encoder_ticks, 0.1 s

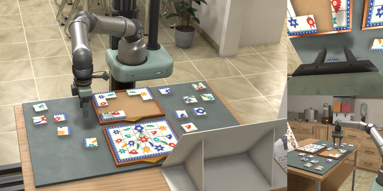R joints 59 64 70 57 -57 89 -96, 601 -357 57, 0 0 -100, 100 -2 0, 58. Torso joints 361. Base. Camera 2057 -615 1069, -80 27 -54, 30 95 5
2724,2773,2843,2699,1398,3058,951,58,361,0,0,2048

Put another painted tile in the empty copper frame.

2722,2806,2830,2587,1381,3087,857,58,360,0,0,2048
